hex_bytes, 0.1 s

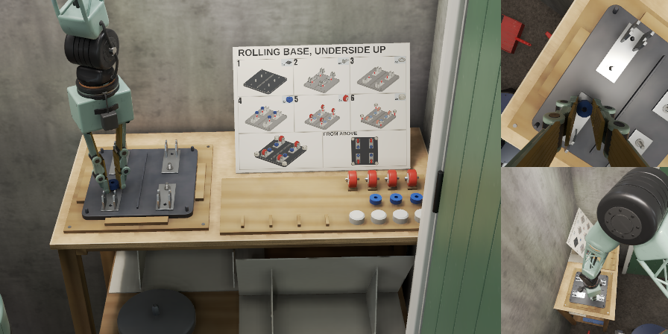R -341 1091 1493, 0 100 0, 89 0 46, 24. Base. Camera 1145, -1 58 81, 100 2 0

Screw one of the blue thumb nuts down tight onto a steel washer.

8008008008018009E9EAB800800800
